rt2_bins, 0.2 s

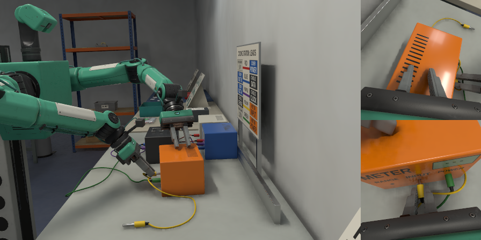R 548 -346 849, 63 6 -78, 10 -100 0, 13. L 653 -304 926, 18 -64 -75, -96 -28 0, 30. Base. Camera 677 -1394 1210, -2 98 -18, 100 2 -4

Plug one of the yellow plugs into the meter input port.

0 135 128 128 128 128 128 255 128 128 128 128 128 128 187 128 128 128
